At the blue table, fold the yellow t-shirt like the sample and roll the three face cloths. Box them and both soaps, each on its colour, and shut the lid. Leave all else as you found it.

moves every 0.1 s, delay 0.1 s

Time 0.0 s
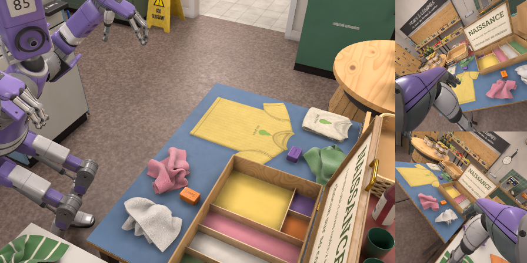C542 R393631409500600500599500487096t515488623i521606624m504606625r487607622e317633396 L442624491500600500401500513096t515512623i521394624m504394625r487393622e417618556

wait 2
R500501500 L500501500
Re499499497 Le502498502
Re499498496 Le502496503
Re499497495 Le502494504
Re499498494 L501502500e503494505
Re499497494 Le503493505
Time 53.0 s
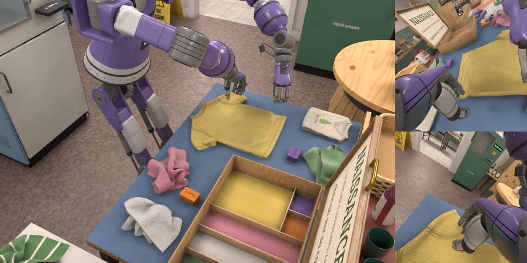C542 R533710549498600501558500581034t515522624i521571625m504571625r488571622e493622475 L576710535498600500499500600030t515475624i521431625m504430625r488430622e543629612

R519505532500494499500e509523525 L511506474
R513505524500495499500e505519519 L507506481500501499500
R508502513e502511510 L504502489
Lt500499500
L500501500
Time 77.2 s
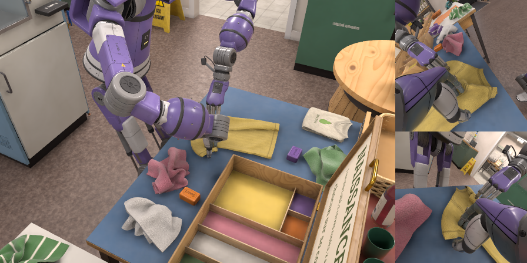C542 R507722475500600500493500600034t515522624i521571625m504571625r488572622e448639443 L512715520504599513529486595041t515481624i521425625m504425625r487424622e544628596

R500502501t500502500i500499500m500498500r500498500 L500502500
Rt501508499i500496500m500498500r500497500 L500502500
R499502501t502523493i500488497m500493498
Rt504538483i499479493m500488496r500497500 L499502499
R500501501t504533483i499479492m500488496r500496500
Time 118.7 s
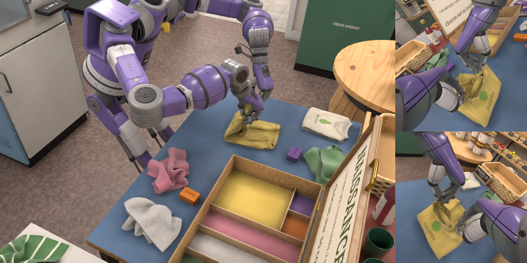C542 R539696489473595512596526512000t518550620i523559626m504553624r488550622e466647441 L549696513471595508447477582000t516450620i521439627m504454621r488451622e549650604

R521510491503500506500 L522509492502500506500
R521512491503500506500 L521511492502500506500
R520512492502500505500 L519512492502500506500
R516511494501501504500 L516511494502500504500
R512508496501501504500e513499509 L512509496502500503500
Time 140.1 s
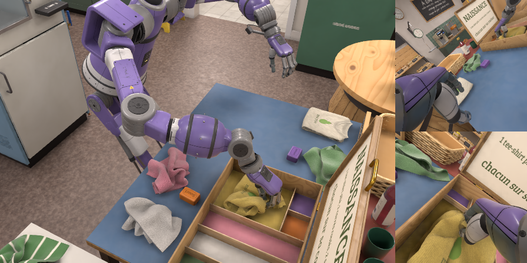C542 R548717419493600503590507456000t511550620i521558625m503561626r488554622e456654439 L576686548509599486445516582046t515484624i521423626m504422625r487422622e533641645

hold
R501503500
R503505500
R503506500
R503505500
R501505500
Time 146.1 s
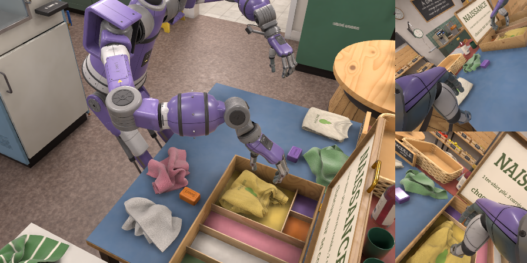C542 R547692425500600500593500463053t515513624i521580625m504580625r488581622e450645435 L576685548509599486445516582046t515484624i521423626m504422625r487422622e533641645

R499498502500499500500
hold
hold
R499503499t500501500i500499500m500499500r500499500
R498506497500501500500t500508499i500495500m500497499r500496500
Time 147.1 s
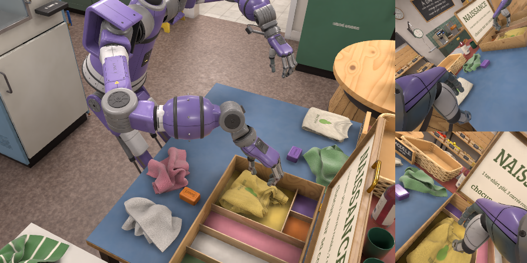C542 R545696424501600500592499461032t516526623i521571625m504574625r488575622e447646435 L576685548509599486445516582046t515484624i521423626m504422625r487422622e533641645

R496514496499502500500t500502500i500497500r500495500
R497514497499502499500t500499500i500499500r500498500
R497514497500502499500t500503500i500496500m500496500r500495500
R498514497500502499500
R499513498500502500500t500503500i500496500m500496500r500496500
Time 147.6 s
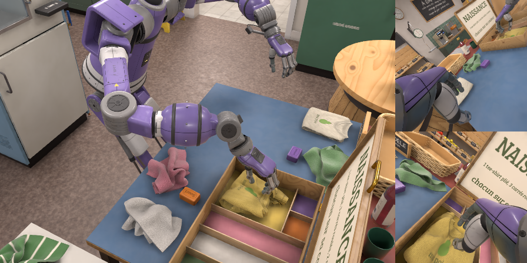C542 R543703421502600499591498458029t515526624i521568625m504570625r488569622e445649435 L576685548509599486445516582046t515484624i521423626m504422625r487422622e533641645

R499514499500502500500m500496500
R500514500t500510498i500495499m500498500
R500515500t499500500i500499500e501503501
R500516500t500507498i500496499m500498499e501503501
R500517500t502517494i499490497m500493498e501505502
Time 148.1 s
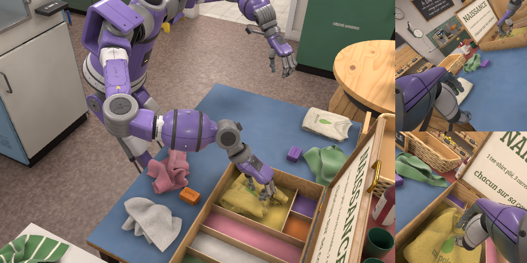C542 R543712421502600499590498456018t515532623i521563624m504566625r488566622e446652436 L576686548509599486445516582046t515484624i521423626m504422625r487422622e533641645

R500516500t500500501i500501500m500500501r500497500e501506502
R500514500t499490503i500506502m500502501r500499500e501505502
R500512500m500504501r500501500
R500508500t500493501i500503501
R500505500t500494500i500503500m500503500r500503500
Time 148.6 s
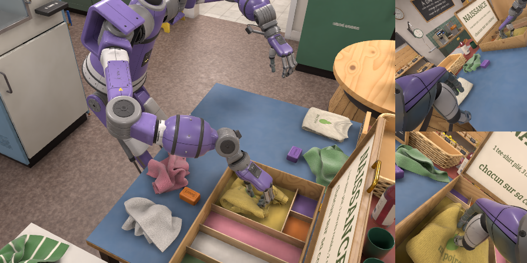C542 R543718421502600499590498456019t515531624i521564625m504565625r488565622e446654437 L576685548509599486445517582046t515484624i521423626m504422625r487422622e533641645

R500503500t500492501i500505501m500504501r500503500
R501502500i500505500m500504501r500503500
R502502499500500501500t500489501i501508500m500508501r500506500
R502502499i501507500m500507501r500503500
R503502499501500501500t500486501i501510501m500510501r500505500
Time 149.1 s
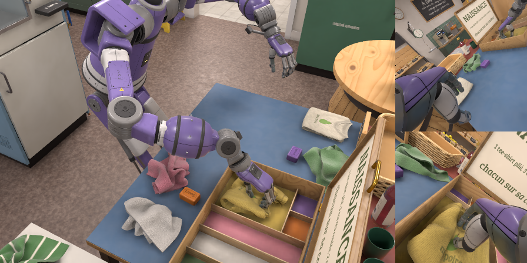C542 R544718421502600499590498456029t515526624i521570625m504570625r488571621e447655437 L576685548509599486445516582046t515484624i521423626m504422625r487422622e533641645

R503502498501500501500t500487501r500503500
R503502498501500501500t501486500i500506500m500508500r500505500
R503502498t501488500i499503500m500506500
R503502498500500502500t500488500i499504500m500508500r500505500
R503502498t500489499i499505500m500508500r500505500
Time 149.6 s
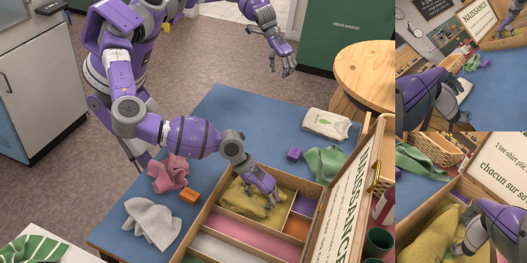C542 R546718420501600500590500456052t516512624i521579625m504580625r488577621e450655437 L576685548509599486445516582046t515484624i521423626m504422625r487422622e533641645

R503502498i500503500m500504500r500505500
R503501498t500493499i500503500r500505500
R503501499501500500500t500498500i500499500r500502500
R503501498t500506501i500496500m500498500r500498500
R504501498i500497500m500499500r500499500
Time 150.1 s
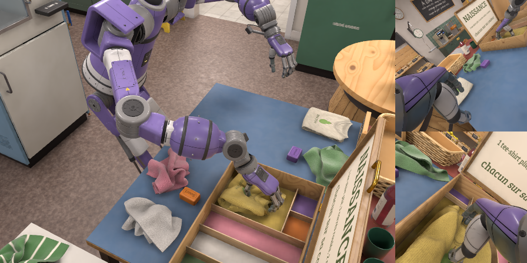C542 R547719419499600501590502456066t515503623i521582625m504585625r488583621e452655438 L576685548509599486445516582046t515484624i521423626m504422625r487422622e533641645

R504500498t500503501i500504500m500502500r500504500
R504501498t500499500i500509500m500505500r500508500
R504501498t500501500i500506500m500502500r500505500
R503501499500500500500t500497500i500506500m500505500r500506500
R502501498i500503500m500503500r500503500
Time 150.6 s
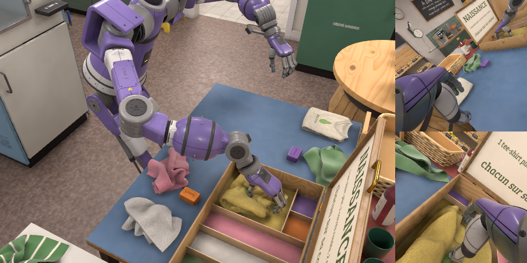C542 R549719418498600501590502456070t515503624i521588626m504589625r488589622e455655439 L576685548509599486445516582046t515484624i521423626m504422625r487422622e533641645

R501500499t500496500i500505500m500504500r500504500
R501498499i500503500
R500493500t499497500m500502500r500502500
R500488500t500500501i500499500m500499500r500499500
R500483500m500499500r500499500
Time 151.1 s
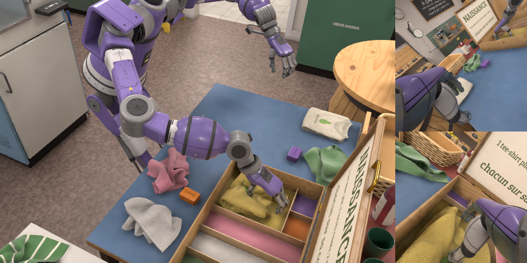C542 R549716418499600501590502456079t515499624i521593626m504593625r488593622e455654439 L576685548509599486445516582046t515484624i521423626m504422625r487422622e533641645

R499480501500500501500t500503500m500497500r500497500
R499477503i500497500
R498473505t500502500i500496500m500496500r500496500
R497469506t500504500i500496500e493484494
R495468507500500500500i500496500m500496500r500497500
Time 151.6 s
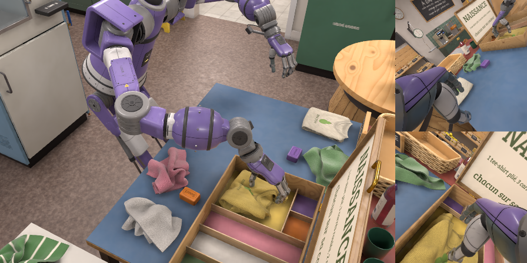C542 R548704420498600501590502456070t515503625i521588626m504588625r488588622e453649437 L576686548509599486445516582046t515484624i521423626m504422625r487422622e533641645

R496470507t500503500r500498500
R497477505t500499500i500501500m500499500r500497500
R499487503t500509500i500495500m500497500r500499500
Rt500501500i500499500m501500500
R500500500t500505500i500497500m500498500
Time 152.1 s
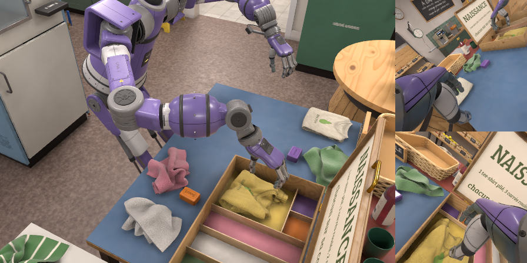C542 R547694422498600501590502456059t515510625i521584626m504584625r488586622e451645435 L576685548509599486445516582046t515484624i521423626m504422625r487422622e533641645

Rt500498500i500502500m500501500
R499501499i500501500
R493504497500499500500t500499500
R484508494500498499500t500501500i500499500m500499500r500498500
R475512491499498498500t500506500i500496500m500497500
R471515489499497498500t500500499i500499500m500498500
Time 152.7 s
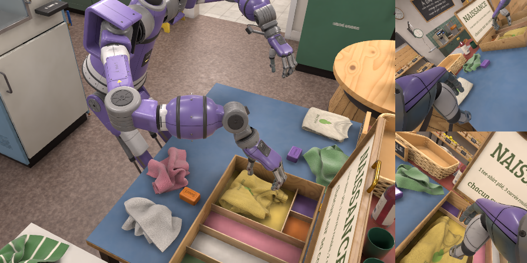C542 R543696420499600501591501457060t515509625i521584626m504584625r488585622e444646434 L576686548509599486445516582046t515484624i521423626m504422625r487422622e533641645

R471517489499496498500t500504500i500498500m500498500r500499500
R474518490499496498500t501513498i500492499m500495499r500498500
R481517493499497498500t500504500i500498500m500499500
R488517496500497498500t500497500i500501500
R494518499
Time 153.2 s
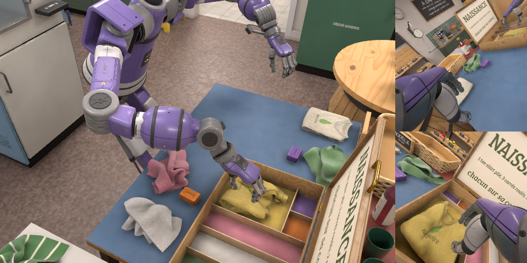C542 R531704415502600499593497463044t516519624i521578625m504580625r488582622e433646433 L576685548509599486445517582046t515484624i521423626m504422625r487422622e533641645

R498519499
R500519500
R500519500
R500518500
R500515500t500499500i500501500
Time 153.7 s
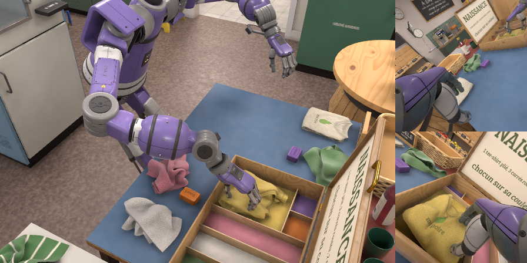C542 R529714415503600499593497464053t515513624i521581625m504582625r488582622e433650434 L576686548509599486445516582046t515484624i521423626m504422625r487422622e533641645

R500511500
R500507500t500497500i500503500m500502500r500502500
R501505500t500496500i501504500m500503500
R501504499500501501500t500496500
R502504499t500493500i501506500m500505500r500503500
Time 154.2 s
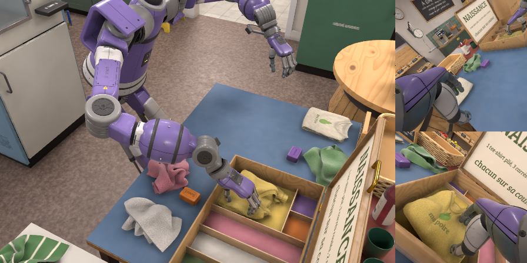C542 R530718415504600499593496464055t515512624i521582625m504582625r488584622e434651434 L575685548509599486445517582046t515484624i521423626m504422625r487422622e533641645

R503504499i500505500r500502500
R503504498t499490500i500508500m500508500r500505500
R504504498500501501500t500493500i500505499m500506500r500501500
R504504497t500489499i500509499m499511500r500505500e507499500
R504504497t500491500i500507500m499507501r500502500
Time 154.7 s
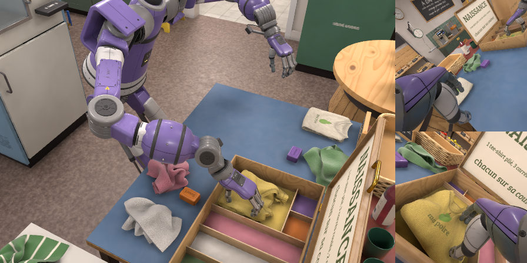C542 R532718414502600499593497462068t515505624i521588625m504589625r488588622e437652434 L575685548509599486445516582046t515484624i521423626m504422625r487422622e533641645

R504503497500501500500t500489499i500509499m500509500r500505500
R504503498i500506500m500508500r500504500
R504503498500501501500t499490499i500506500m500510500r500505500
Rt499491499i500505500m500507500r500505500
R501502499t500492499m500501500r500504500
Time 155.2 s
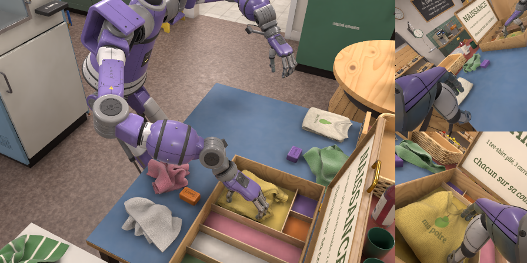C542 R534718413501600500592499461092t515494624i521601625m504601625r488595622e439652435 L576686548509599486445516582046t515484624i521423626m504422625r487422622e533641645

R501500499t500500501i500499500m500501500r500501500
R500493499t501515502i500491502m500496500r500498500
R500484500t501530502i499483503m500492501
R500476500t502542498i499477502m500488501
R500475500500501500500t502534495i499481500m500489500r500498500
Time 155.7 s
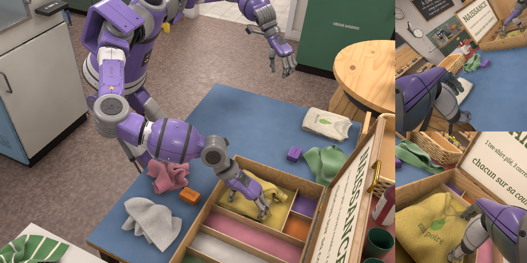C542 R534715412501600499592499461074t515506626i521593627m504598626r488595622e439651434 L576686548509599486445516582046t515484624i521423626m504422625r487422622e533641645

R500481500t499487498i501502498m500493499r500492500
R501489502500501499500t498485500i501498498m500486499r500482500
R502495505t499482501i501504499m500494500r500490500
R503497507500501499500t500492500i500502499m500499500r500498500
R505498510499501499500t500489500i500510500m500509500r500509500
